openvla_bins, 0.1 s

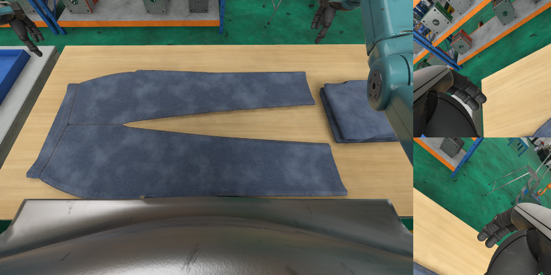R 376 -361 606, 0 45 89, 16 -88 44, 64, tips 15 7 124, 21 86 126, 4 87 125. L -547 -303 577, 0 45 89, 38 83 -42, 64, tips 15 -7 125, 21 -87 126, 4 -87 125. Base. Head 0 63. Camera 595, 0 -45 -89

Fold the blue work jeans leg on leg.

128 131 134 128 128 128 171 128 128 128 128 128 128 128 128 128 128 131 133 128 128 128 172 128 128 128 128 128 128 128 128 128 128 128 128 128 128
